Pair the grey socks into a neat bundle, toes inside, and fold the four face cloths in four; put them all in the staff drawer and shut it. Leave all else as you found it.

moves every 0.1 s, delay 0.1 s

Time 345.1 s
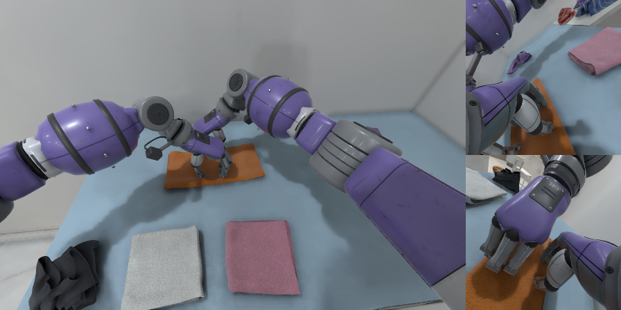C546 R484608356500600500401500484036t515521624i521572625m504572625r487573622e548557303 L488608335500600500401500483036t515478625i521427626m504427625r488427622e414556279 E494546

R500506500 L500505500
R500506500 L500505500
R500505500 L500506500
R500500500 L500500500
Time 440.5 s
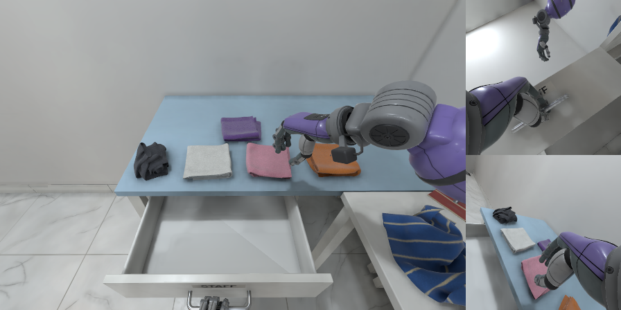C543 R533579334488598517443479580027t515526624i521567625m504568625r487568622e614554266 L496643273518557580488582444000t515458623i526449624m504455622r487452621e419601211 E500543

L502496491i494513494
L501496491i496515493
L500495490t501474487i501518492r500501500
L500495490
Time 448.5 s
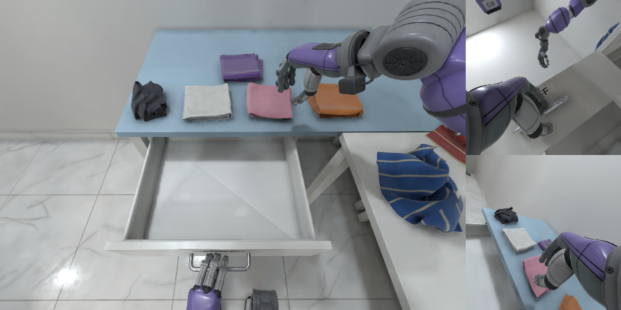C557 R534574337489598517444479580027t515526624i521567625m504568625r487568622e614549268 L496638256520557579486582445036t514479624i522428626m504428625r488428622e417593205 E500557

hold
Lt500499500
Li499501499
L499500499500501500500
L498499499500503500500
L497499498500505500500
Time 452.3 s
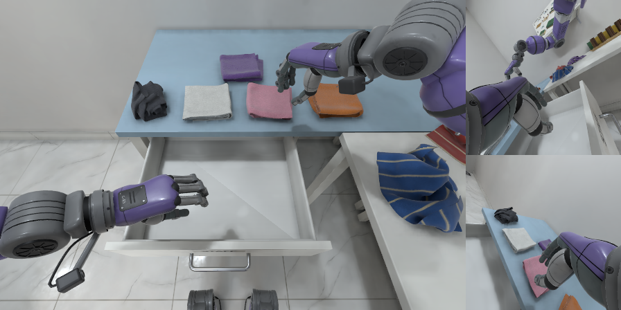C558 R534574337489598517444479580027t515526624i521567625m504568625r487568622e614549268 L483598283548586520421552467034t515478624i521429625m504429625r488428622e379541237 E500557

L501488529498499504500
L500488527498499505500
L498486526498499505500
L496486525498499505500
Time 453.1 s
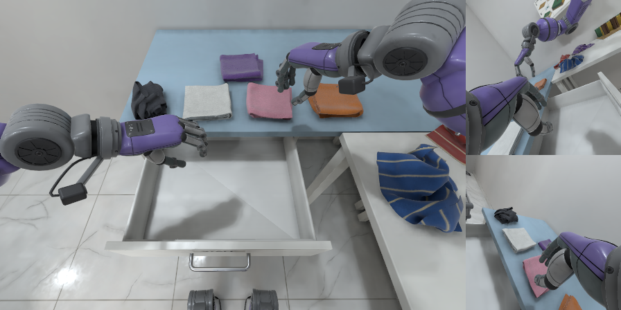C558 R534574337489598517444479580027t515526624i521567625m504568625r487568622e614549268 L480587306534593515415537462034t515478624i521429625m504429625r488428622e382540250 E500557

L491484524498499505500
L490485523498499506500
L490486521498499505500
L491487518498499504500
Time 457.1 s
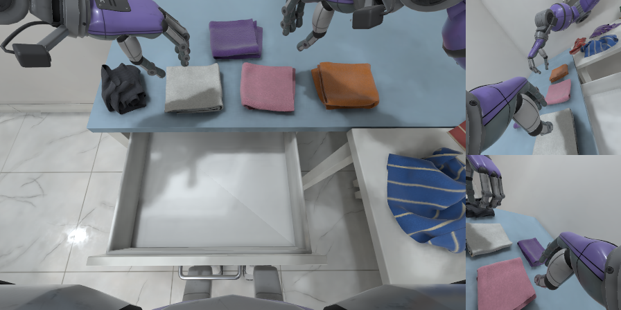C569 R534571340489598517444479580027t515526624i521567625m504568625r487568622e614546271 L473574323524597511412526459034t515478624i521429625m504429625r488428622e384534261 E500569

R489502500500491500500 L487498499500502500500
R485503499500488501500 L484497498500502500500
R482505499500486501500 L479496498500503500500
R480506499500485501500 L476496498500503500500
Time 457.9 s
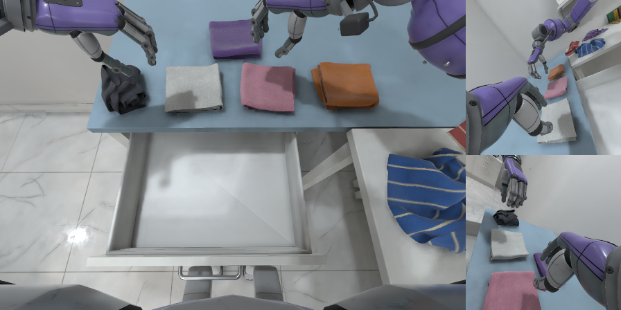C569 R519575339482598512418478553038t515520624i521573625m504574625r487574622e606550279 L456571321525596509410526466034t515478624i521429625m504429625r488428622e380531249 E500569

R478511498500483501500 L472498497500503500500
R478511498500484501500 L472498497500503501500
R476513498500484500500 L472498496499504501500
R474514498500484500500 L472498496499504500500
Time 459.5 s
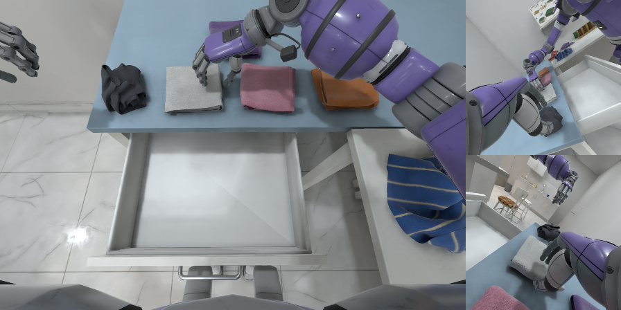C569 R492599336476597498403476493038t515520624i521573625m504574625r487574622e580562292 L408569313526597504405526486034t515478624i521429625m504429625r488428622e378527239 E500569

L500501500
hold
hold
R500502500
R501504500
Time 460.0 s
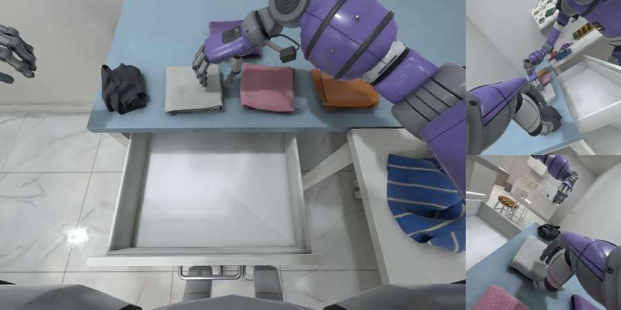C569 R492599336476597498403476493038t515520624i521573625m504574625r487574622e580562292 L407569313526597504404526486034t515478624i521429625m504429625r488428622e378527239 E500569

R501505500
R500505501
R500505500
R500505500
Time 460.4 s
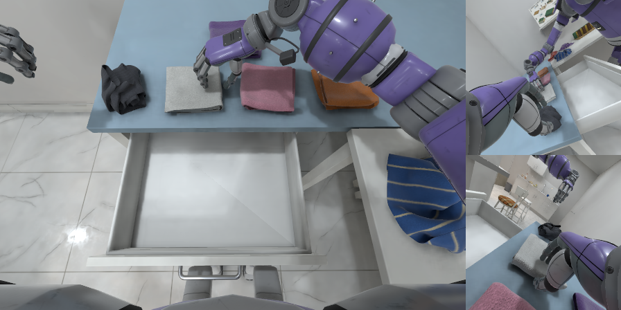C569 R492601336476597498403476493038t515520624i521573625m504574625r487574622e580563291 L407569313526597504404526486034t515478624i521429625m504429625r488428622e378527239 E500569

R500505500
R500505500
R500505500
R500505500
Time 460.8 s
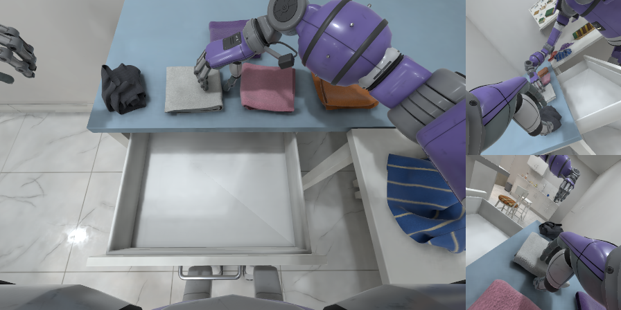C569 R492604336476597498403476493038t515520624i521573625m504574625r487574622e579564291 L407569313526597504404526486034t515478624i521429625m504429625r488428622e378527239 E500569

R500505500
R500500500m500500501
hold
hold
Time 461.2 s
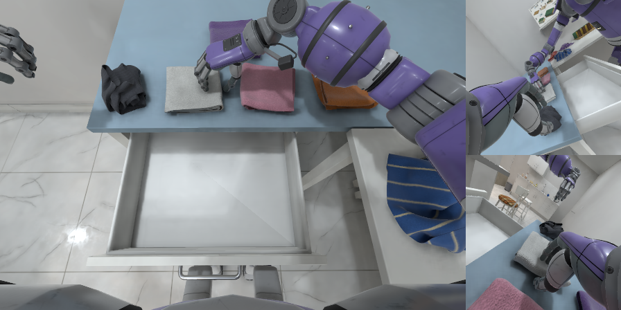C569 R492604336476597498403476493038t515520624i521573625m504574625r487574622e579564291 L407569313526597504404526486034t515478624i521429625m504429625r488428622e378527239 E500569

hold
Ri500500501
hold
Rt500504500i500496500m500494500r500494500
Ri500493500
Rt500504500m500494499r500494500
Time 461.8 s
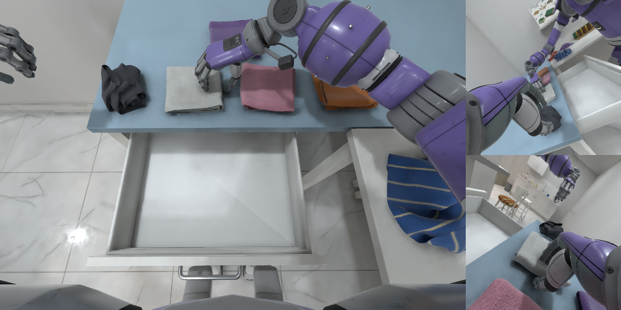C569 R492604336476597498403476493032t515523624i521570626m504570626r487570622e579564291 L407569313526597504404526486034t515478624i521429625m504429625r488428622e378527239 E500569

Rt500504500i500494499m500494499r500494499
R500502500i500493499m500494499r500494500
Rt500503500m500495500r500494500
R500503500t500504500m500496500r500495500
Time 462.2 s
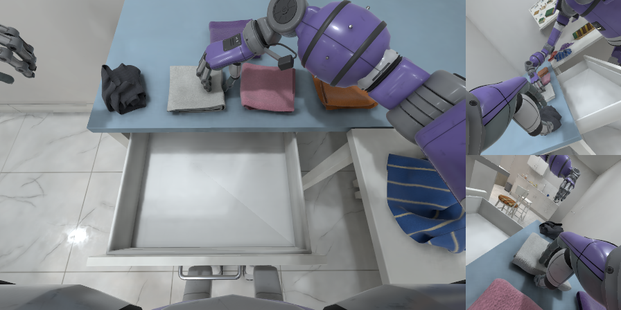C569 R492604336476597498403476493023t515526624i521564625m504564625r487563622e579564291 L407569313526597504404526486034t515478624i521429625m504429625r488428622e378527240 E500569

R500503500t500504500i500495500m500496500r500494500
R500503500t500504500m500495500r500494500
R500504500t500505500i500495500m500495500r500494500
Rt500505500i500493500m500495500r500493499
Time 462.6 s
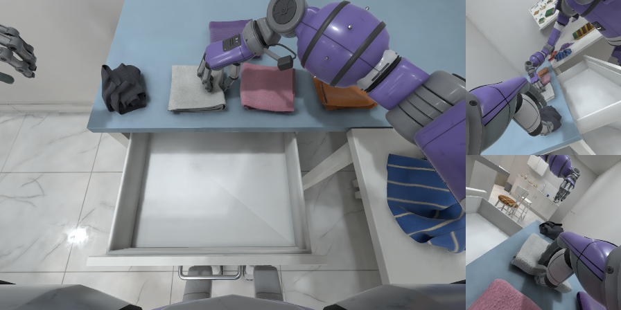C569 R492604336475597499403475493017t515529625i521561626m504560626r487557622e579565291 L407569313526597504404526486034t515478624i521429625m504429625r488428622e378527240 E500569

Rt500506500m500494500r500493499
Rt500507499i500492499m500494499r501493499
Rt500504499i500494498m500498499r501497500
Rt501516495i499488496m500495497r501497499
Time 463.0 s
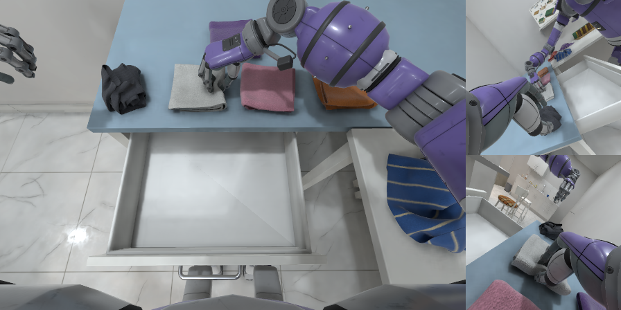C569 R492604336475597499403475493011t516531625i521557627m504558626r487551622e579565291 L407569313526597504404526486034t515478624i521429625m504429625r488428622e378527240 E500569

Rt502526490i499482493m501492496
R501504500t503534485i498478490m501489495
Rt503531486
hold
Rr500498500
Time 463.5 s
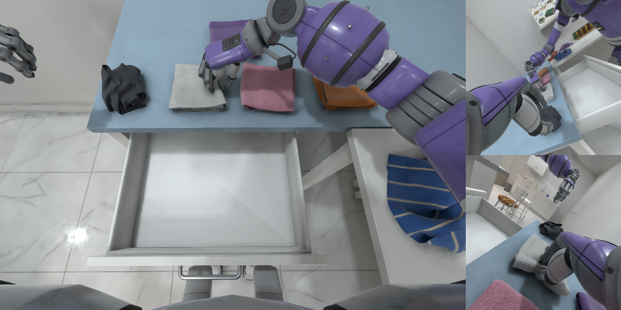C569 R492604336475597499403475493004t517536624i523555626m504556625r488550622e579565291 L407569313526597504404526486034t515478624i521429625m504429625r488428622e378527240 E500569

Rm500490496
Rt502530486i497479491
Rm500489496
Ri498478490r500498499
R501505500t504531485i500477490
Rr500498500
R501504500r500498500
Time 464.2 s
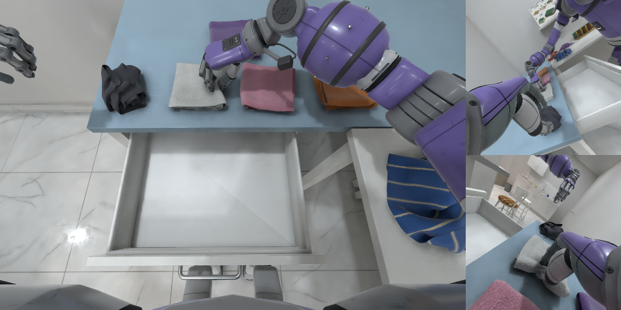C569 R492604336475597499403475493004t516536624i520555626m503555625r487549622e579565291 L407569313526597504404526486034t515478624i521429625m504429625r488428622e378527240 E500569

Ri499477490m502489495
Rt503532485
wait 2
R501503499
R501500499
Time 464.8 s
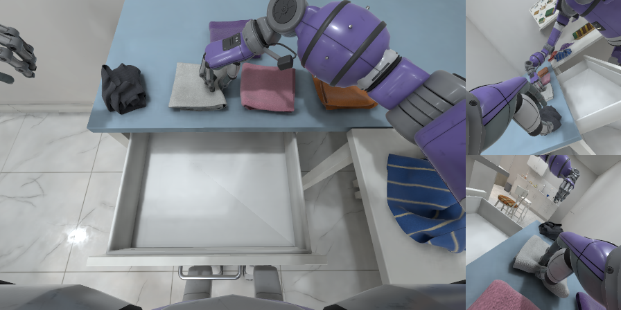C569 R492603336475597499403475493004t516536624i521554626m505554625r487548622e579564291 L407569313526597504404526486034t515478624i521429625m504429625r488428622e378527240 E500569

R500496499499500498500
R498492499499500497500t503533485
R497489499
R497486500500500498500
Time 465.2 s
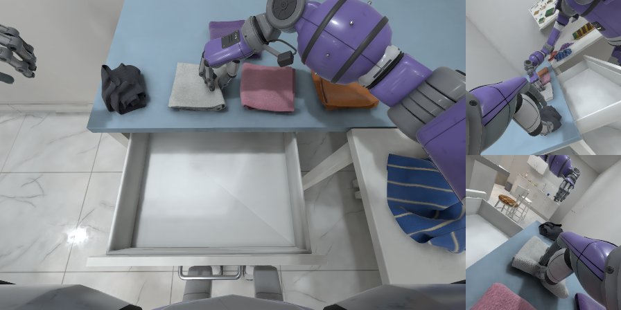C569 R492601336478598498403478493004t516536624i521554627m505554626r487548622e579562292 L407569313526597504404526486034t515478624i521429625m504429625r488428622e378527239 E500569

R496485500500500497500i498477490
R495485500500499497500
R495486499500499497500
R494486500500500497500i498477489
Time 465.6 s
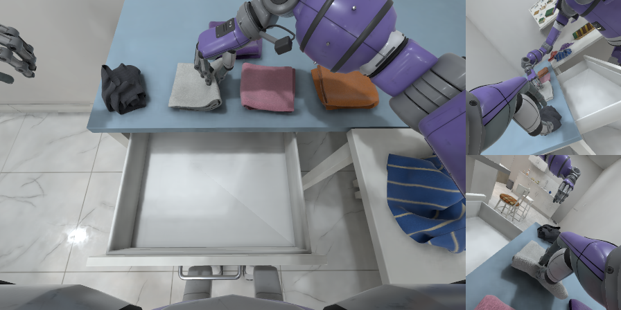C569 R490595336482598498402482492004t517536624i521554627m505554626r487548622e577559295 L407569313526597504404526486034t515478624i521429625m504429625r488428622e378527239 E500569

R494488500500500497500t503534484
R495490500501500497500
R496492499
R497494499500500499500
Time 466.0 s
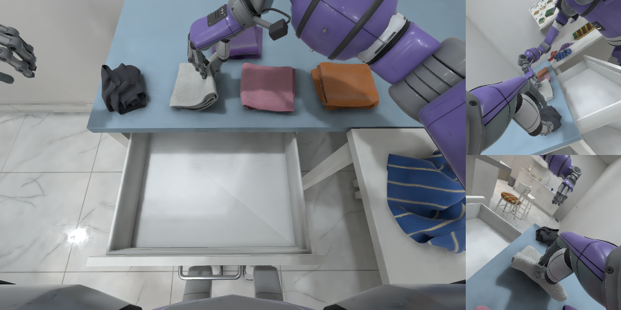C569 R488590336486599499401486492003t516536624i521554626m505554626r487548622e576556297 L407569313526597504404526486034t515478624i521429625m504429625r488428622e378527239 E500569

R498497500
hold
hold
hold
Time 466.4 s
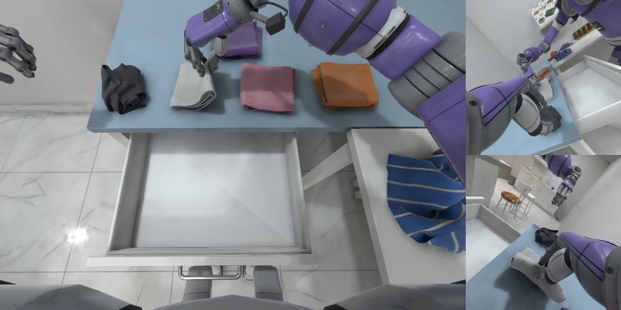C569 R487589336486599498401486492003t516536624i521554626m505554626r487547622e575555297 L407569313526597504404526486034t515478624i521429625m504429625r488428622e378527239 E500569

R498496500500500499500
R496491500500500498500
R493485500501500497500m500489495
R491480499501500497500
R491476498500500496500e492481509
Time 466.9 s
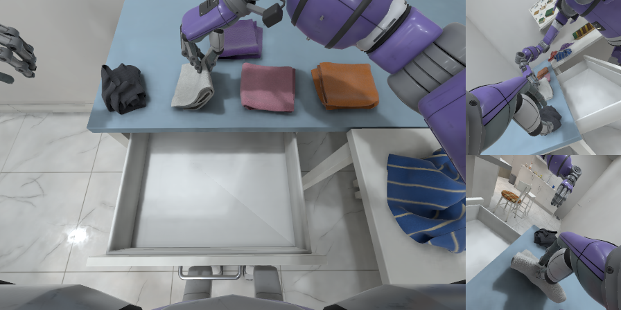C569 R485584336490599499401490492003t516536624i521554626m505554626r487547622e572551300 L407569313526597504404526486034t515478624i521429625m504429625r488428622e378527239 E500569

R492474498500500496500
R495471497501500496500
R498471495501500496500
R501470491500501496500
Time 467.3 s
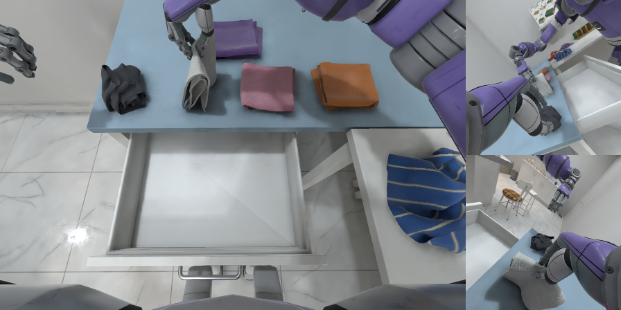C569 R483572334495600500400495492003t516535625i521554626m505554626r487547622e570543303 L407569313526597504404526486034t515478624i521429625m504429625r488428622e378527239 E500569

R502473486500501497500
R504481483500501497500
R505492481500501497500
R507498479500501498500
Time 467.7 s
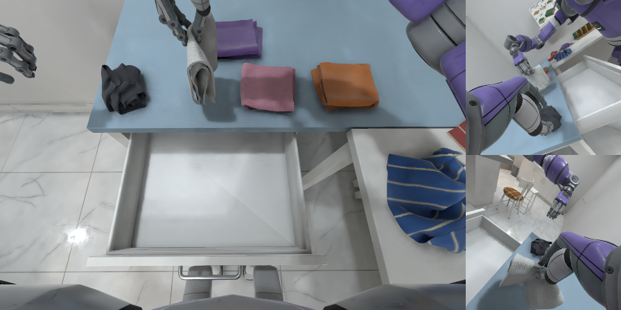C569 R484563328500600500400500494003t516535625i521554626m505554626r487547622e572538303 L407569313526597504404526486034t515478624i521429625m504429625r488428622e378527240 E500569

R509500476e515497496
R512500474499501499500e519499494
R513500473499501498500
R514501472
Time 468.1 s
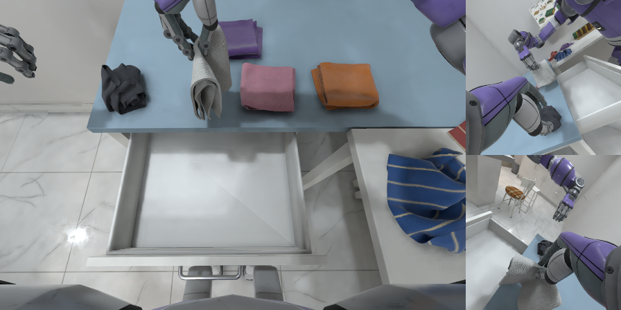C569 R489563317502600500400502496003t516535625i521553626m505554626r487547622e579538301 L407569313526597504404526486034t515478624i521429625m504429625r488428622e378527239 E500569

R514501471500501499500
R514501471500501499500
R513502472500501498500
R512503474
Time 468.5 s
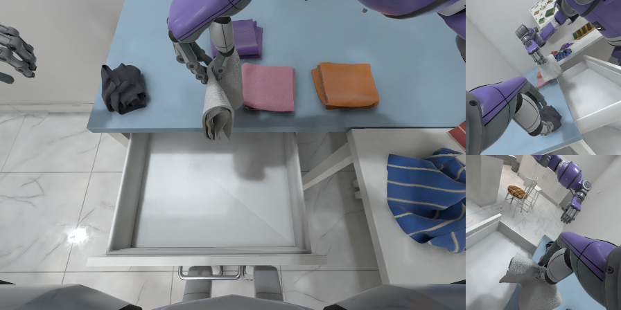C569 R495563305504600501400504497003t516535625i521553626m505554626r487547622e586539298 L407569313526597504404526486034t515478624i521429625m504429625r488428622e378527239 E500569

R511504476499500498500
R510508477499500497500
R510515477499501497500i498477490
R509521478499501497500
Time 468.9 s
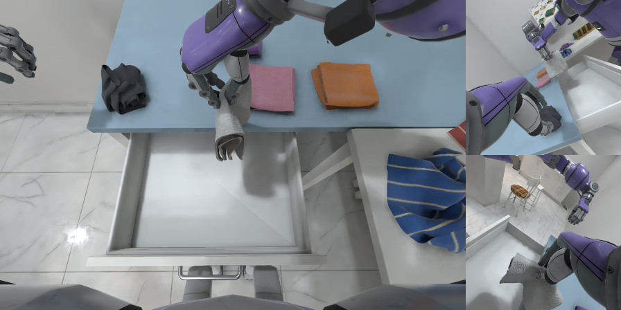C569 R500566294507600501400507498003t516535625i521553626m505553626r487547622e591541295 L407569313526597504404526486034t515478624i521429625m504429625r488428622e378527239 E500569

R508524481500501497500
R505525488m500489495e506510493
R504525494500500498500e505509494
R503525499500500498500
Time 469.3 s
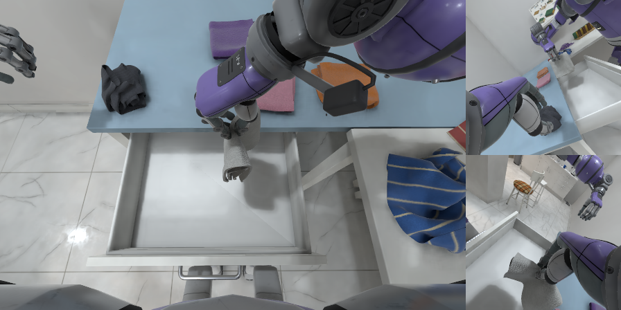C569 R503577288510599500401510499003t516535625i521553626m505553626r487547622e594545292 L407569313526597504404526486034t515478624i521429625m504429625r488428622e378527239 E500569

R502526500500500498500t503536483i498477489
R502528500
R502528500500500499500
R501527500
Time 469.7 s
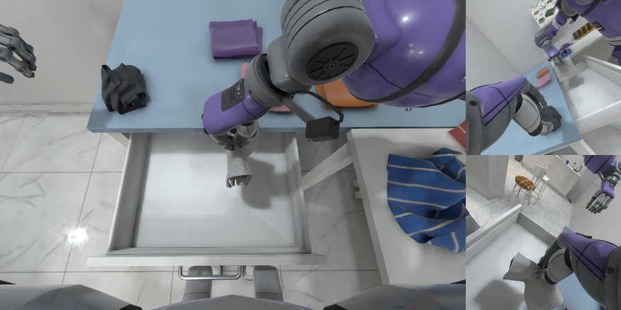C569 R504588287513599500401513499003t516535625i521552626m504553626r487547622e595551289 L407569313526597504404526486034t515478624i521429625m504429625r488428622e378527239 E500569

R500524500500500499500
R500518500
R500513500500500499500
hold
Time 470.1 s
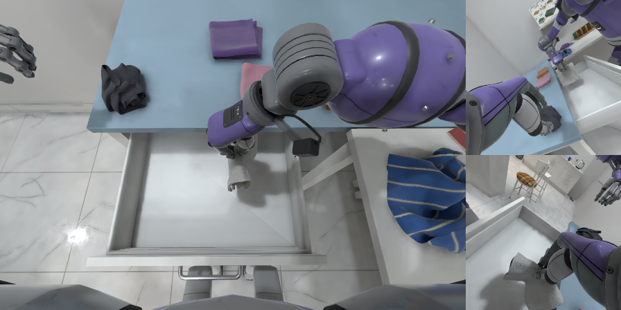C569 R504598287514599500401514499003t516535625i521552626m504553626r487547622e595556287 L407569313526597504404526486034t515478624i521429625m504429625r488428622e378527239 E500569

R500502500
hold
hold
hold
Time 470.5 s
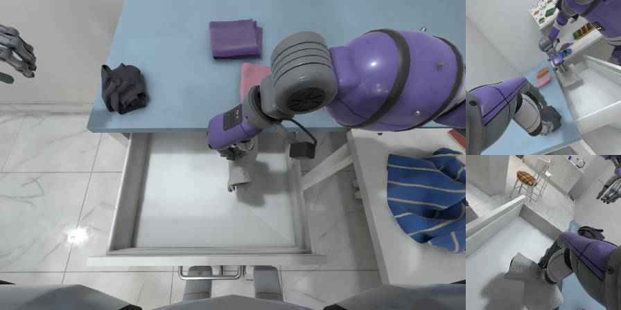C569 R504599287514599500401514499003t516534625i521552626m504553626r487547622e595556286 L407569313526597504404526486034t515478624i521429625m504429625r488428622e378527239 E500569

hold
hold
hold
hold
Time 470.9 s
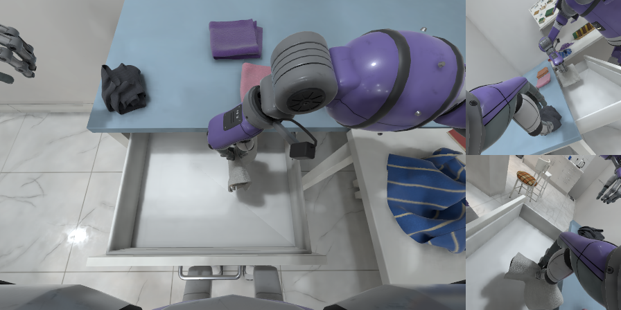C569 R504599287514599500401514499003t516534625i521552626m504553626r487547622e595556286 L407569313526597504404526486034t515478624i521429625m504429625r488428622e378527239 E500569

hold
hold
hold
hold
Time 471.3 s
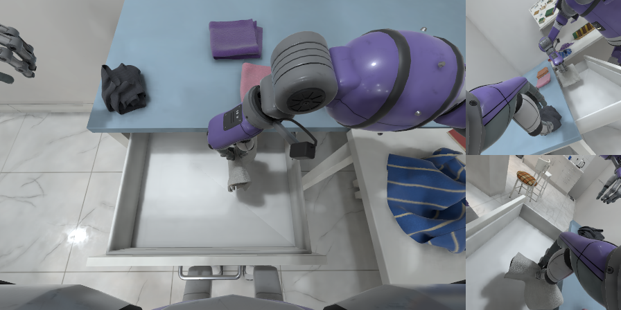C569 R504599287514599500401514499003t516534625i521552626m504553626r487547622e595556286 L407569313526597504404526486034t515478624i521429625m504429625r488428622e378527239 E500569

hold
hold
hold
hold
R500503500
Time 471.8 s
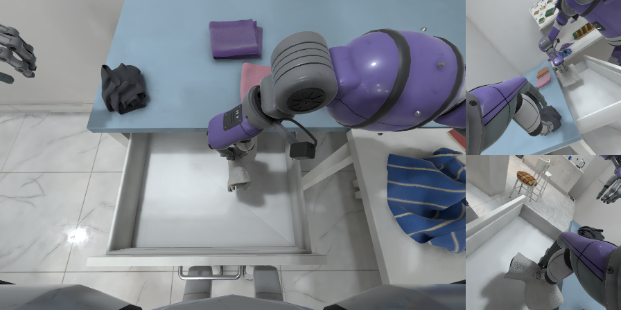C569 R504599287514599500401514499003t516534625i521552626m504553626r487547622e595556286 L407569313526597504404526486034t515478624i521429625m504429625r488428622e378527239 E500569

R500506500
R499510500500500499500
R499513499501500498500
R498514499
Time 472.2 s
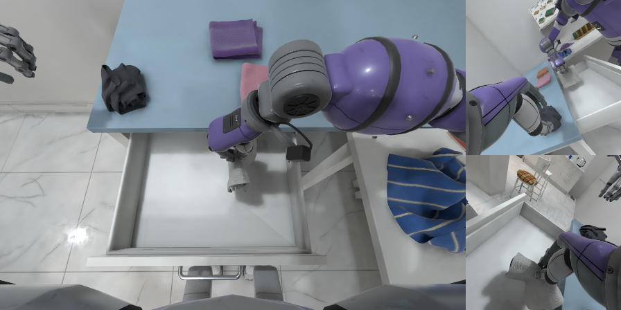C569 R504603287515599500401515499003t516534625i521552626m504553626r487547622e594558286 L407569313526597504404526486034t515478624i521429625m504429625r488428622e378527239 E500569

R497515500500500499500
R496514500500500498500
R494513500
R492511500501500499500
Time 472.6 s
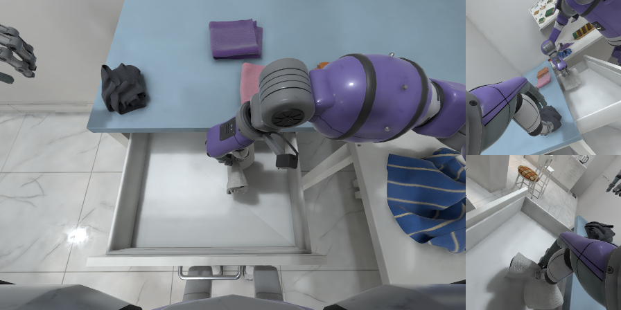C569 R502609287517598500402517499003t516534625i521552626m504553626r487547622e591561286 L407569313526597504404526486034t515478624i521429625m504429625r488428622e378527239 E500569

R489510500501500499500
R486509500501500499500
R484508501501500499500e483504507
R484507501501500499500
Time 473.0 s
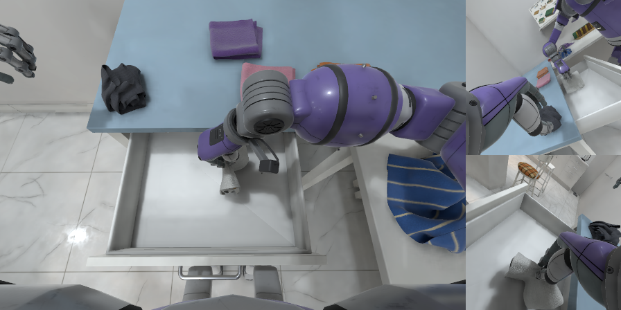C569 R497613288519598502402519499003t516534625i521552626m504553626r487547622e585564288 L407569313526597504404526486034t515478624i521429625m504429625r488428622e378527239 E500569

R484506502502500499500
R485506501
R484505501502500499500
R484505502502500499500
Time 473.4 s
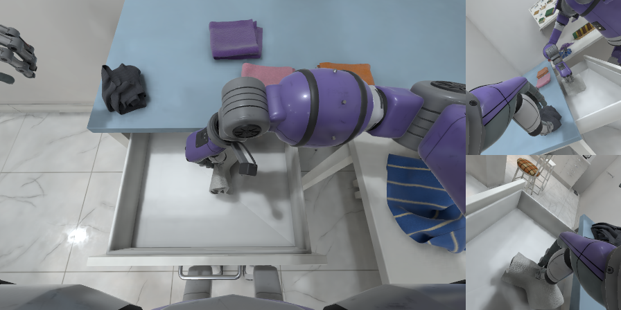C569 R490616288520598504402520500003t516534625i521552626m504552626r487547622e578567290 L407569313526597504404526486034t515478624i521429625m504429625r488428622e378527240 E500569

R484504502
R485505502501500500500
R485506502502500500500
R485506502
